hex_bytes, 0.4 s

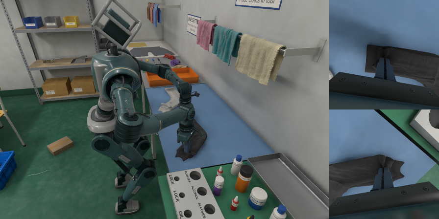R 110 648 691, 7 100 -5, -49 -1 -87, 4. L 143 652 975, 16 99 5, 30 0 -95, 3. Base. Camera 1472, 0 52 86, 100 0 0

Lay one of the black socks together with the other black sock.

7FF847804800800800AAA7F77B27FF800800800AA2800800800
